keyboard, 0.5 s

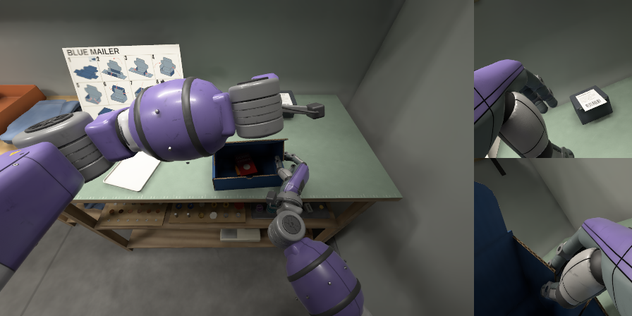R 135 431 363, -32 25 91, 88 -26 38, 0, tips 16 39 124, 22 54 124, 6 50 124, -10 44 56. L 88 272 387, 25 88 41, 3 42 -91, 57, tips 15 -10 125, 21 -83 125, 4 -83 125, -12 -83 121. Base. Head 0 50. Camera 519, 0 77 64, 100 0 0

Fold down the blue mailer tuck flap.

L> d1 f14 s18 q3 x1
